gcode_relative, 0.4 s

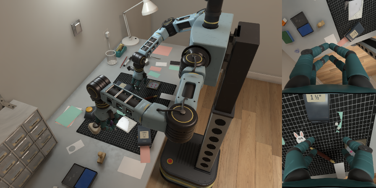R 437 -39 825, 5 -2 -100, -17 -99 1, 68, tips 19 -43 131, 19 42 131, -19 43 131, -19 -42 131. L 350 470 1050, 0 0 -100, -42 -91 0, 0, tips 18 7 130, 19 -7 130, -19 -6 130, -19 7 130. Camera -6 890 1740, 30 -65 -70, -92 -38 -4

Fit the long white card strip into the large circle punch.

T1 G91 G1 X66.0 Y4.7 Z-3.0 A-0.2 B-0.6 C0.0 S68.4
